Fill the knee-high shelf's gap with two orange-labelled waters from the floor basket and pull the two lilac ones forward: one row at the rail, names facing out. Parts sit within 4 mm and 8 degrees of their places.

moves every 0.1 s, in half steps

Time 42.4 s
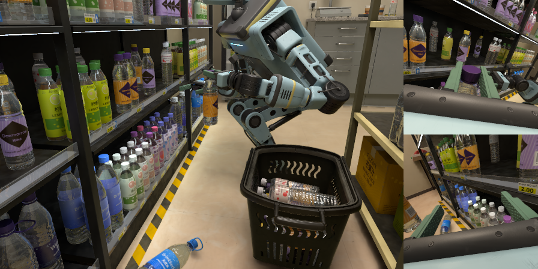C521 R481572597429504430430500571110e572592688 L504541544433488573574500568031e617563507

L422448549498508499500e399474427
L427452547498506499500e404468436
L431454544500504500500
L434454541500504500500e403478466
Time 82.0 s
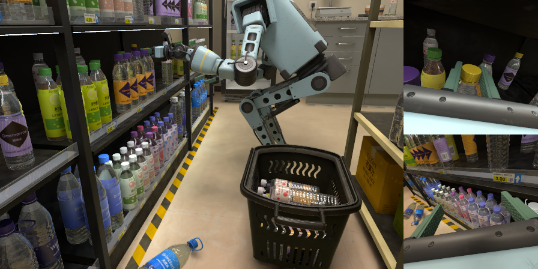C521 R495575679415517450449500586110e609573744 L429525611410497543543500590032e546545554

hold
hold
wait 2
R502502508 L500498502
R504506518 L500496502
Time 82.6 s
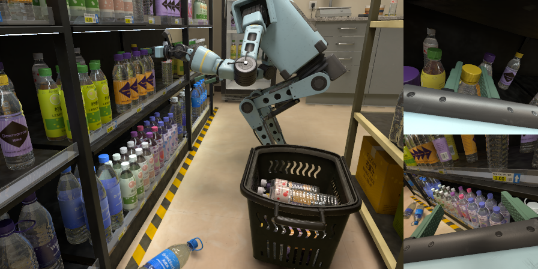C521 R495576680415517450449500586110e609573745 L429525611410497543543500590031e546545554

R505510532 L500490500
R508514541 L500484500500498500500
R510512541 L498480499500488502500
R508512535 L495484497500478502500
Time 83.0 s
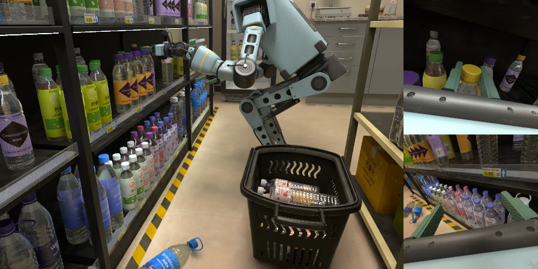C521 R497578688415517450449500586110e611572753 L428523611408497538538500592031e546548557

R505508521 L493490496500470502500
R502504510 L493492496500466502500
L492496494500464500500
L492496494500462500500
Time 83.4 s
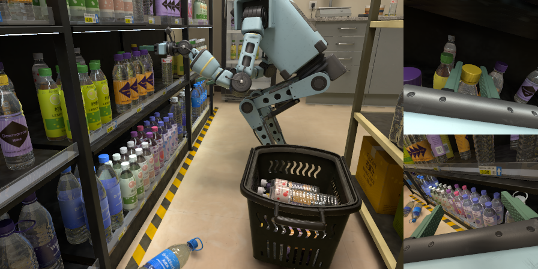C521 R497579690415517449449500586110e611571756 L426522610401497513513500599031e544564579

L493496496500460502500
L493496496499462502500
L494498493498462500500
L498500490500460500500
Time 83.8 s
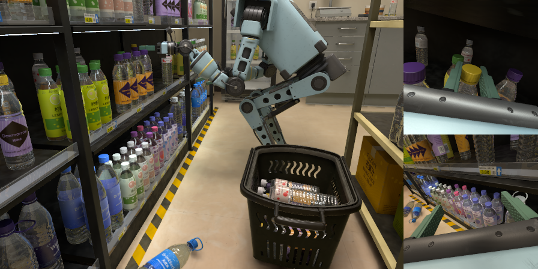C521 R497579690415517450449500586110e611571755 L425522608401497485485500599031e541571606

L500500490500460502500
L500498490500462502500
L500498490500462500500
L502500491498462500500
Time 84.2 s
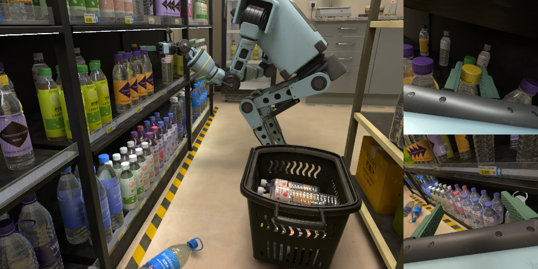C521 R497579690415517450449500586110e611571755 L425522606408497461461499592031e538569632

L502500491498462500500e485476569
L504500491500462500500e478484528
L508498492500462500500e476488510
L511498493498462500500e475486514
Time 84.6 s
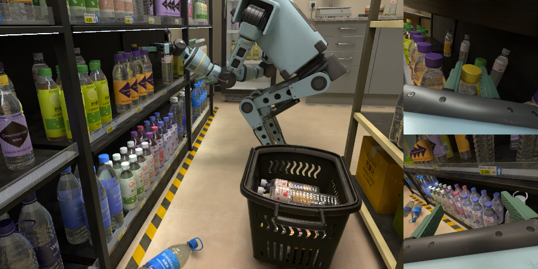C521 R497579690415517450449500586110e611571755 L426523605425497434434500575031e534565642

L516496496498462500500e472486504
L520498499498462500500e471488501
L524496498498462500500e473484508
L527498500500462500500
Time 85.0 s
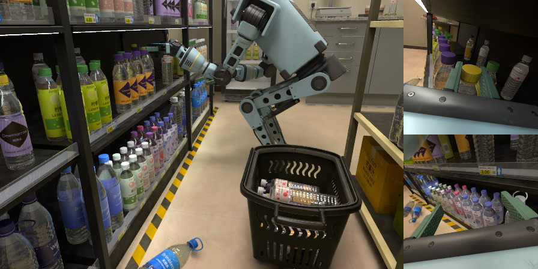C521 R497579690415517450449500586110e611571755 L431522604447496415415500553031e529562643

L527496500500462500500
L523498501500466500500
L519498502500472500500
L515498501500480498500
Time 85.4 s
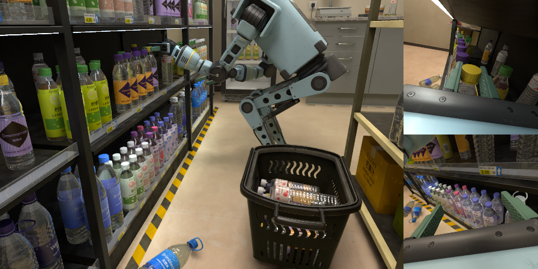C521 R497579690415517450449500586110e611571755 L435522605466497406406500534031e523557647

L508498500498490500500
L504498501498496500500
hold
L500496500
hold
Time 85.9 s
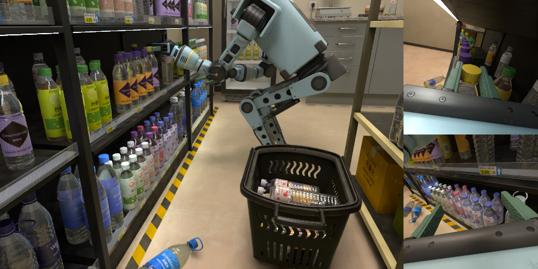C521 R497579690415517450449500586110e611571755 L436522605471496404404500529031e522556647

hold
hold
hold
L500496500
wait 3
R502500500500498500500 L500496500500504500500
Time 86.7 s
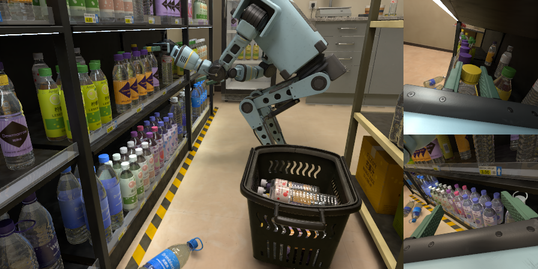C521 R498579690416517449449500586110e611571755 L436522605471496404404500529031e522556647

R503500497500496500500 L500496500500510500500
R505500495500492500500 L499498502500518500500
R504500493500488500500 L499500504500524500500
R504500493500486500500 L499498504500526502500
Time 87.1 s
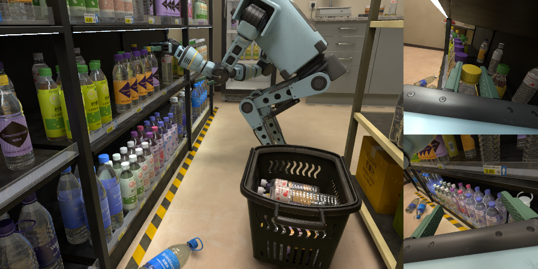C521 R498579689419517444443500582110e608569760 L436522605457497410410500543031e527559647

R505500495500488500500 L499498504500526502500e528522481
R503500497 L499498504498520500500e518520473
R501500498500498500500 L499496502498510500500e507512476
hold
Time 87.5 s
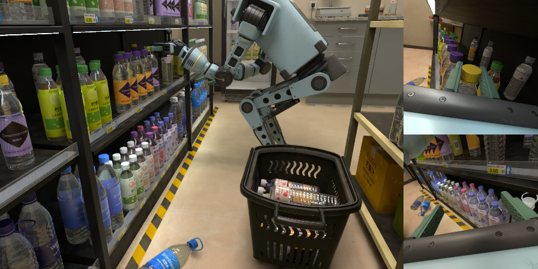C521 R499579688422517440439500580110e605567765 L435522606447496415415500553031e531563642

hold
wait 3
L502500500
L502500500502500500500
L504500499502498500500
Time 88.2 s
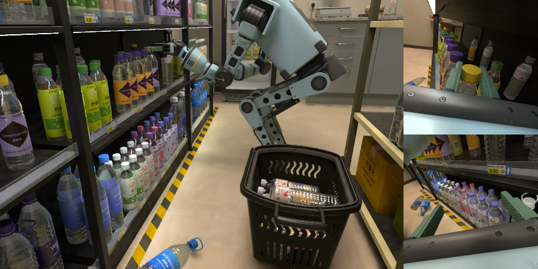C521 R499579688422517440439500580110e605567765 L435523606447497415415499553031e531563642

L504500499
L503502497500498500500
hold
hold
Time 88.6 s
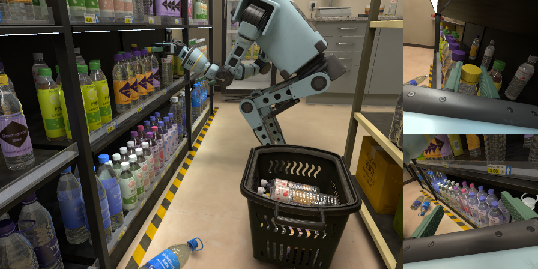C521 R499579688422517440439500580110e605567765 L436523605448498414414499552031e531563642

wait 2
L500496502
hold
L500498502
L500502500
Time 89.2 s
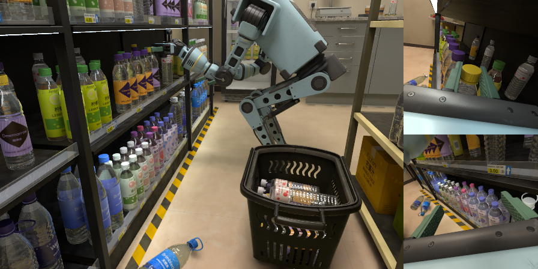C521 R499579688422517440439500580110e605567765 L436523606448498414414499552031e531563642

L500504500
L500504500
L500502500
L500502500
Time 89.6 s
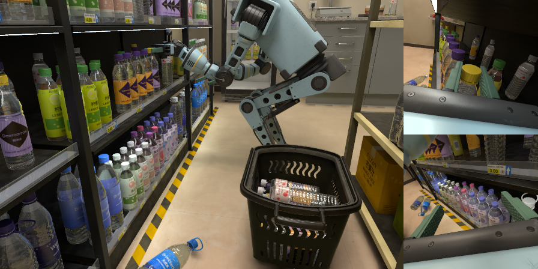C521 R499579688422517440439500580110e605567765 L436524606448498414414499552031e531564642

L500504500502500500515
hold
hold
hold
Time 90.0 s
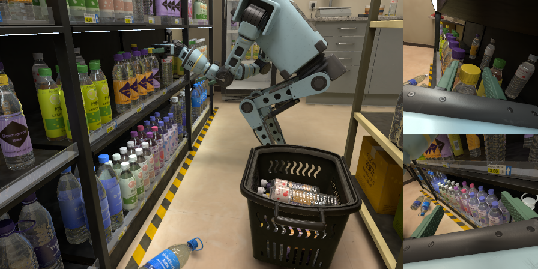C521 R499579688422517440439500580110e605567765 L436524606448498414414499552046e532563642

hold
hold
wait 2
L500502500
hold
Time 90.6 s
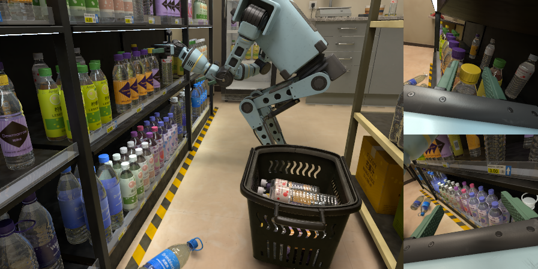C521 R499579688422517440439500580110e605567765 L436525606448498414414499552046e532564642

hold
hold
L503500505500502500508
L507500511498506500500
L515502521498514500500
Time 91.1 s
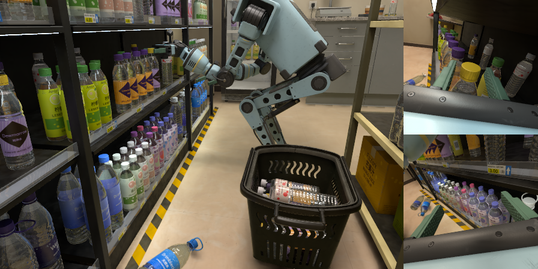C521 R499579688422517440439500580110e605567765 L437525607445498416416499555054e533564642

L519506528498520500500
L523504536498524500500e544522477
L522504542498526500500e540524462
L518506543498528500500e540520468
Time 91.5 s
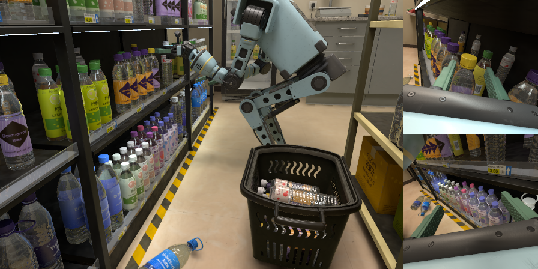C521 R499579688422517440439500580110e605567765 L442526615431497428428500569054e542569638

L512506542500528500500e539514481
L508504541500528500500
L503504540500526500500
L500504535500524500500
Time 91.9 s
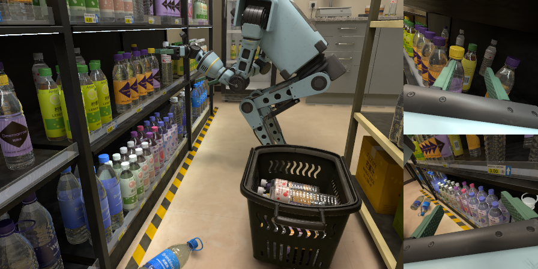C521 R499579688422517440439500580110e605567765 L443527624418497443443500582054e550571634

L497502531500522500500
L494502526500520500500
L489500525500520500500
L484500528500520500500
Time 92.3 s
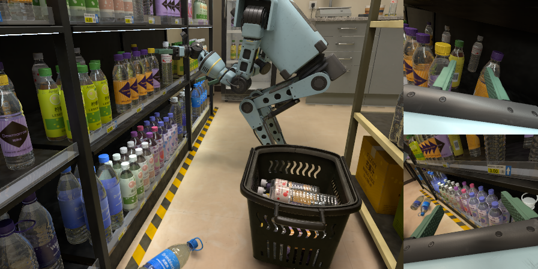C521 R499579688422517440439500580110e605567765 L441527630410497456456500590054e552572631

L479500534500524500500
L472500537500528500500
L465500543500530500500
L456498547500534500500
